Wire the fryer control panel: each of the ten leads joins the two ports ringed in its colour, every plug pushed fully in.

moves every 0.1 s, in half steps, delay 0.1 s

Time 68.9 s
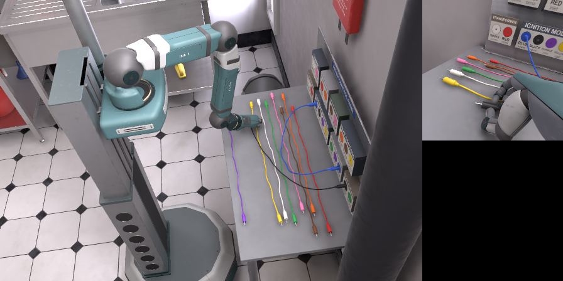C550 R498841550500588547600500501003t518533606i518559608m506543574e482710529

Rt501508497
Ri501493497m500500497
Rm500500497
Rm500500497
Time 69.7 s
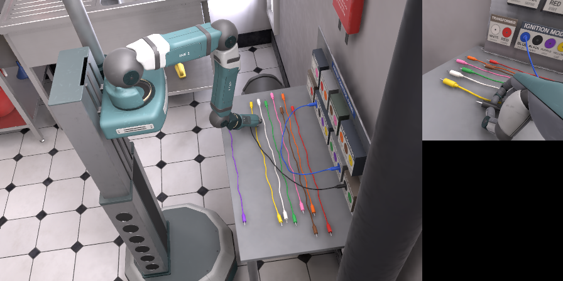C550 R498839549499588548600501500001t518535606i519557607m506544567e482709529

R542428478512530518500t500505497m500500497
R558436476516540526500t500506497m500501498
R564446478516546528500t500506497
R566450478516546528500t501505498i501496498m500501499
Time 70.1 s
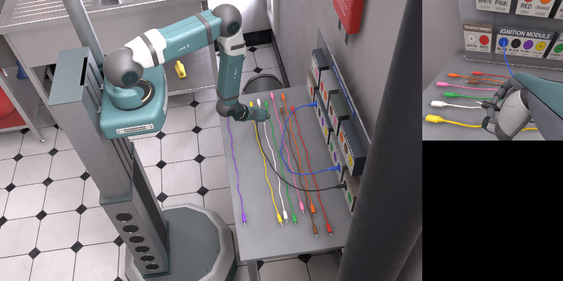C550 R508824545500583556596517476001t518534606i519557607m506544563e486692525

R566452476516546528500t501504498
R568454476516548526500t501505498
R568458478516548526500t500506497i501495497
R568460476514548526500t500507497i501494497
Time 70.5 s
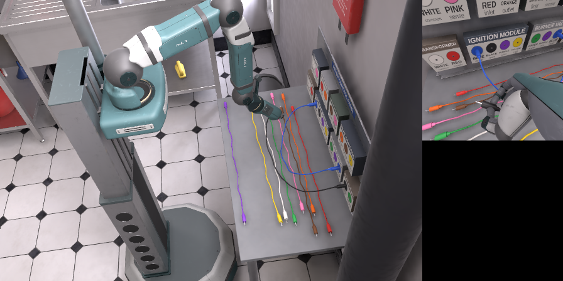C550 R522814541505575565576540448002t518534606i519557607m506545563e488678517

R568462476514548524500t500508496
R568468476514550524500i501493497
R568476476512550524500
R570490478512550524500t501508496
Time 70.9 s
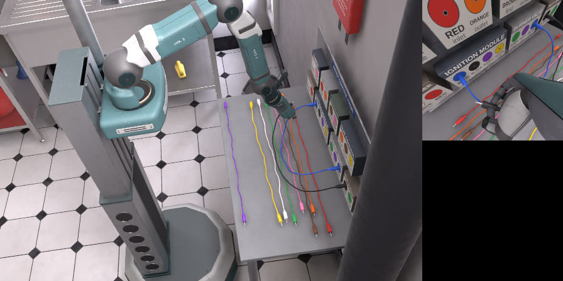C550 R539806536519570569538560430001t518534606i519557607m506545563e488670510

R570508478510548522500
R562528482508540518500
R546546488504526510500
R526544494502512504500
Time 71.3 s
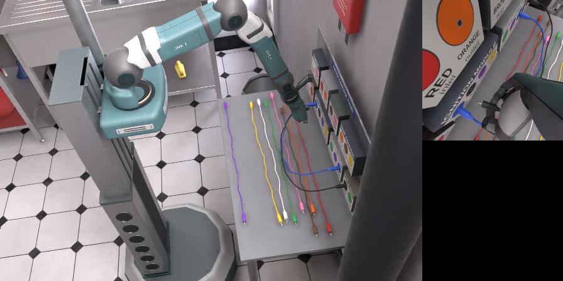C550 R552809533529569566510567426001t518534606i519557607m506545563e491675508

R510522496
Rt501507496i501494497
Rt500504498i500497499
Rt500503498
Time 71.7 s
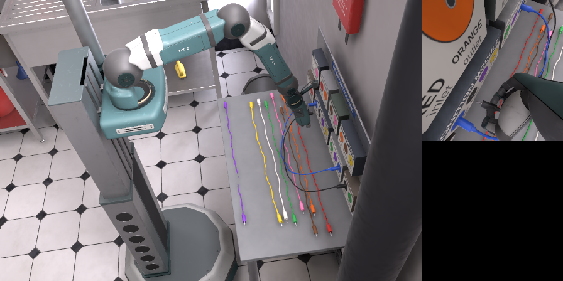C550 R554814532531569566507567426002t518534606i519557607m506545563e492682508

Rm500500501
hold
hold
R502500500502504500500
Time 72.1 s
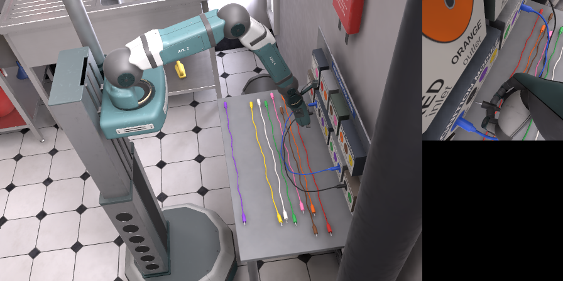C550 R554814532531569566507567426002t518534606i518557608m506545563e492682508

R506500500504512502500
R508500500504516502500
R508500500506518502500
R508500500506518502500
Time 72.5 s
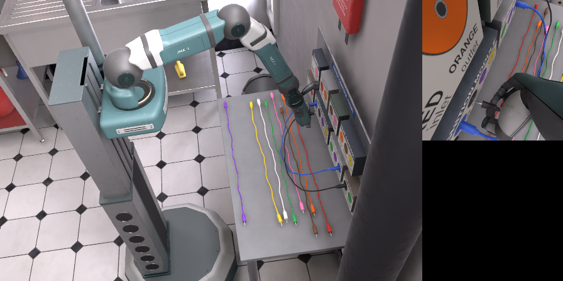C550 R555814532536567565500569428002t518534606i518557608m506545564e492682508

R510500502504512502500
R510498502
R508498500500500500500
R506498498500502498500
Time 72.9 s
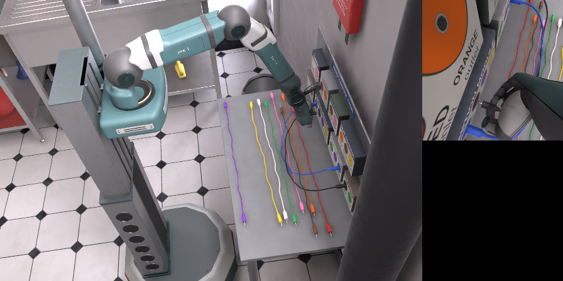C550 R558814532540566563494571430002t518534606i518557608m506545564e492683508

R506500500506510490500
R504500500512516484500
R504500500508512490500
hold
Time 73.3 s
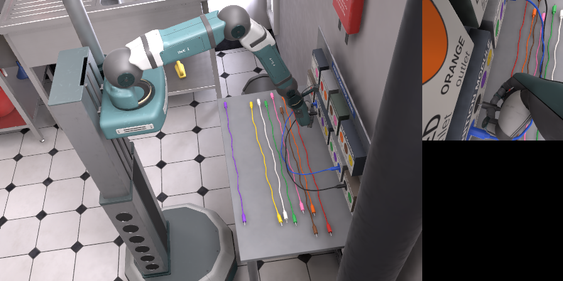C550 R559813532549560563494575434002t517534606i518557608m506545564e492683508

R502500500i501496498m500500501
Rt501504498i501495497m501500500
R502500502500500500500t501508497i501492496
R506500502t502515492i503486491m500500501
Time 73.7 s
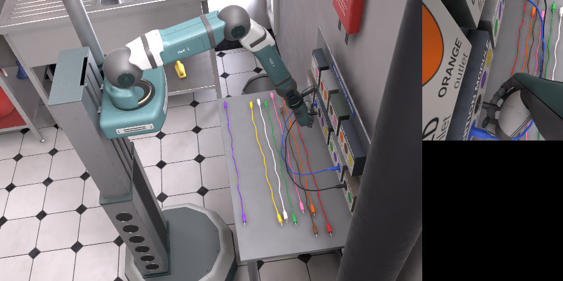C550 R559813532550559563494575434002t517534606i518557608m507545564e492683508

R512498502t504523485i505479484
R514498502t505526481i506477481m499500500
R514498502t505527481i506476481m500500499
R516498502
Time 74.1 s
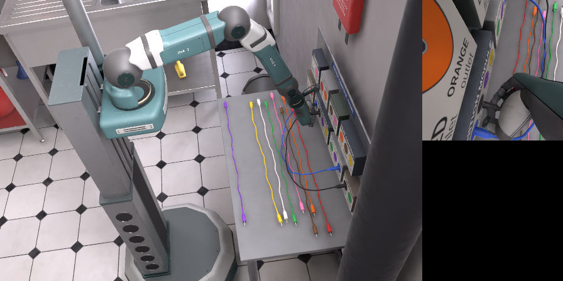C550 R560813533550560563493575434001t517535606i518557607m506545564e492684508

R518498502t504526482m500500499
R520498502i506475480
R520496502
R518496504
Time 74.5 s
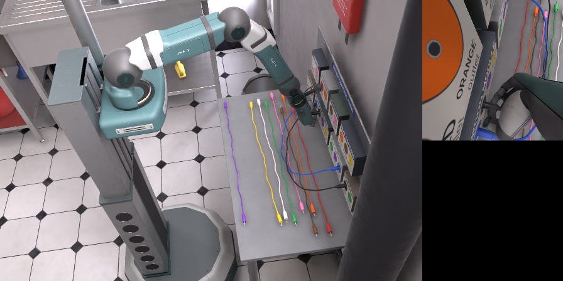C550 R562813533550560563493575434000t516536606i518557608m506545563e492685508

R518496504
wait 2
R514498502t503514492i503486491
R508498502t501500500i500499500
R504498502t500498500i500502500
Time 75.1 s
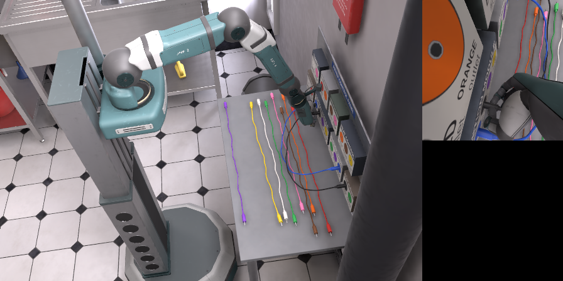C550 R562813533550560563493575434000t515536606i518557608m506545563e492685508

R500500502t500495501i499504500
Rt501493501i500506499m500499503
R492498498t502495500i500506499m500499506
R474488484t502498500i500503500m500500506
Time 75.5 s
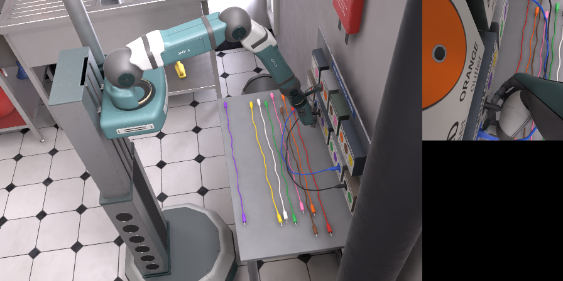C550 R562813533550559563494575434007t515531606i518562608m506544564e493685508

R452476472m500500506
R430464474496492496500t501501500i500499500m500500505
R414462486494480492500
R408476506490466488500m500500502
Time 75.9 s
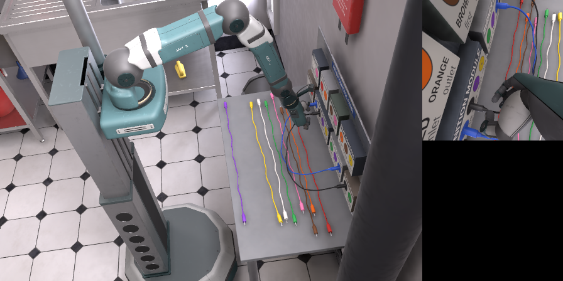C550 R550807528549559564498574433010t517530606i518565608m506544573e490672507

R408492524488456486500
R412506536486450484500m500500501
R418516542486450482500
R420522544486450482500
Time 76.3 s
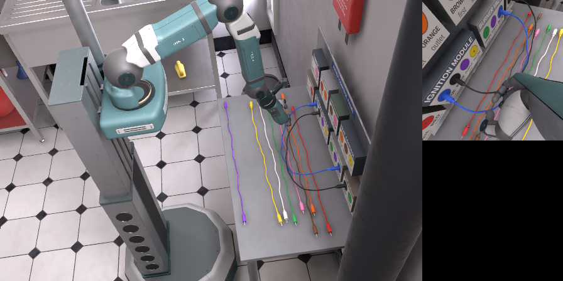C550 R530806533533561572530566431009t518530606i518564608m506544574e488670512

R422524546486452482500
R424528546488452482500
R426528548488452480500
R428528548486452480500
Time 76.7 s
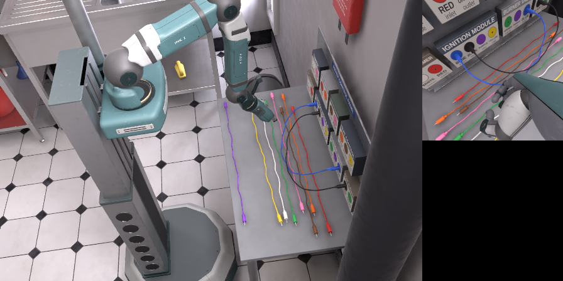C550 R512812543514566574562552441009t518530606i518564608m506544574e486677522

R428530548486452480500
R428532546488452480500
R430530546488452480500
R432530548488452478500
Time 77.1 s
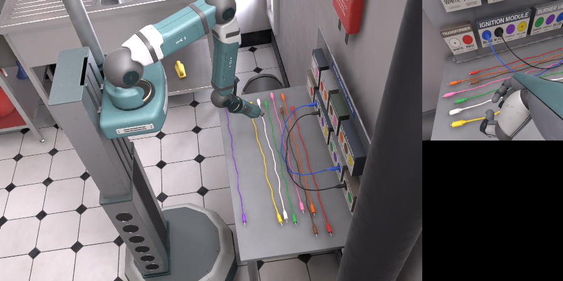C550 R496819552498572569587536465009t518530606i518564608m506544574e481686533

R432530548490452478500
R432532548490452478500
R434532548490452476500
R434530546492454476500
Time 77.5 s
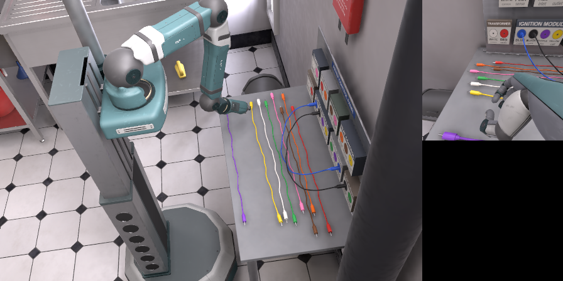C550 R484825561489579561598520493009t518530606i518564608m506544574e475694541

R436530544492456478500
R444526538492462480500
R458518530496470484500
R476510516498484492500
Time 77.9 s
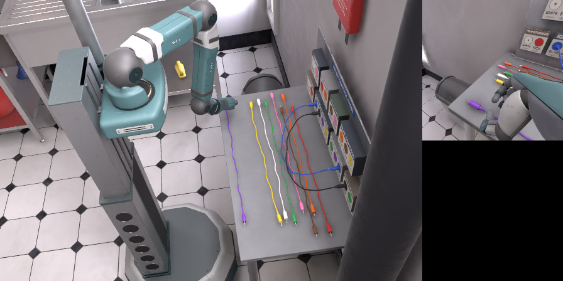C550 R469832570484585550596502527009t518530606i518564608m506544574e464703551

R490504506
hold
hold
R512504518502502500500
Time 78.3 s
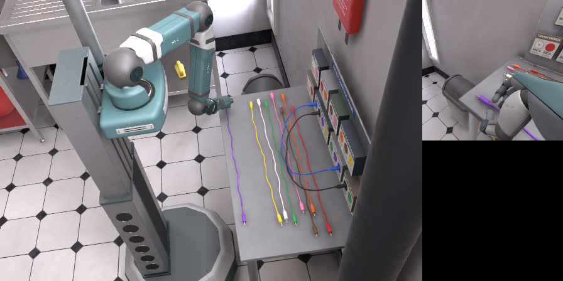C550 R467833571484586548595500531009t518530606i518564608m506544574e463704551

R524510534504502500500
R524516534504502500500
R518522524
R510522512502502500500
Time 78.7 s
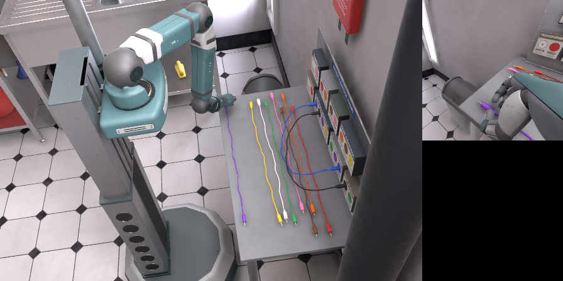C550 R471835577484585550595500530009t518530606i518564608m506544574e462706551

R504520504
R502520500
R502520500
R500512500
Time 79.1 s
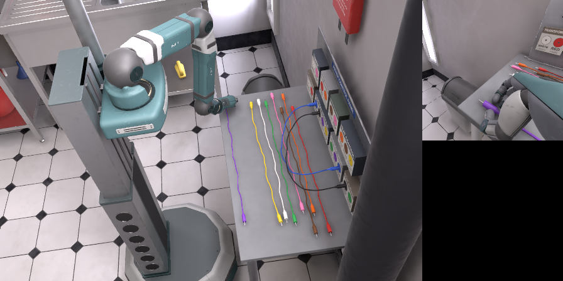C550 R472840579484584551595500530009t518530606i518564608m506544574e462710551

hold
Rt499504500i500495500
hold
hold
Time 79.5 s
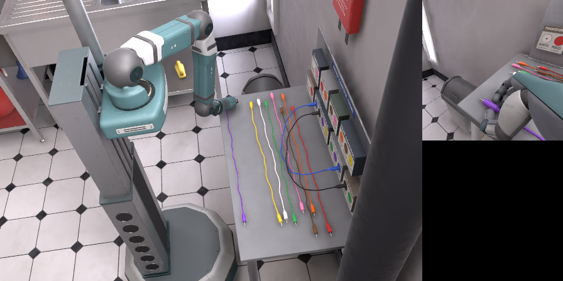C550 R472841579484584552595499530006t518532606i518562607m506544574e462712551

Rt500502501i501496501
Rt500498500i500499500
Rt500501499i501497498m500500498
Rt500504497i501495496m500500497
